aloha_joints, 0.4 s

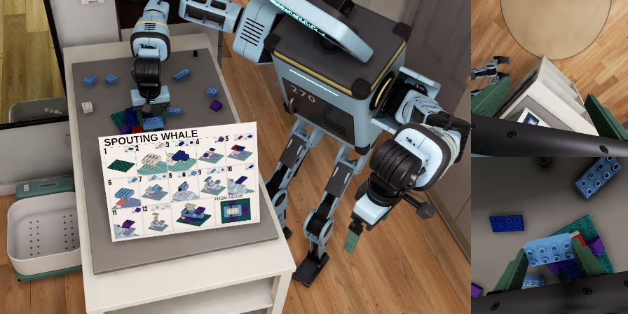R joints -37 114 59 109 99 -81 -14, 461 -375 100, -1 0 -100, 80 -60 -1, 62. L joints 151 34 -106 44 107 -114 -86, 583 395 380, 0 0 -100, 100 -10 0, 110. Torso joints 413. Base. Camera 1285 542 1296, -55 -39 -74, -63 77 6
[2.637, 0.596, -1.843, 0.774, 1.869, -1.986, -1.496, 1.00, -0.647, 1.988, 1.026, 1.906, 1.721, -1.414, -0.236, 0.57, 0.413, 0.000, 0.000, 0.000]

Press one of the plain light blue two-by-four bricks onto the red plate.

[2.636, 0.596, -1.843, 0.774, 1.869, -1.986, -1.496, 1.00, -0.668, 1.941, 0.991, 1.826, 1.690, -1.394, -0.653, 0.47, 0.413, 0.000, 0.000, 0.000]
